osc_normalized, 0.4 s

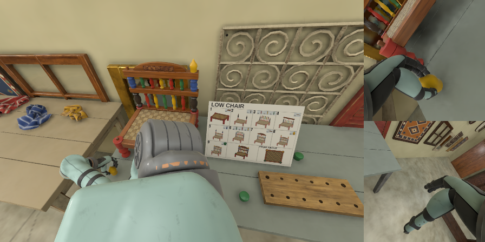R 533 -212 399, -1 0 -100, 100 0 -1, 81, tips 13 -10 103, 18 89 104, 3 90 105. L -292 508 55, -1 0 -100, -53 -85 0, 30, tips 13 -17 104, 20 -59 105, 5 -59 105. Base. Head 81 43. Camera 40 83 711, 6 72 -69, 99 -15 -7

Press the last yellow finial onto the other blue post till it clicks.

[0.000, 0.000, 0.000, 0.000, 0.000, 0.000, -1.00, 0.000, 0.000, 0.000, 0.000, 0.000, 0.000, 0.000, 0.000, 0.000, 0.058, 0.163, 0.483, 0.007, -0.006, 0.245, 0.64, 0.002, -0.025, -0.008, -0.001, 0.012, -0.003, 0.002, 0.008, -0.004, 0.000, 0.000, 0.000, 0.000, 0.000]
